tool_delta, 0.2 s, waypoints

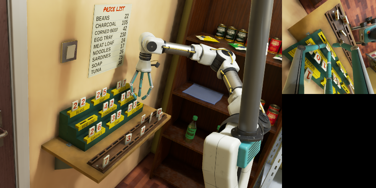R 93 589 1209, 3 100 -4, -1 -4 -100, 28, tips 0 -20 199, 18 10 200, -18 10 199. Base. Camera 711, 7 43 90, 99 -17 0

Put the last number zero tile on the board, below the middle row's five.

R593476533502497526501t500500500i500500500m500500500 B500501500
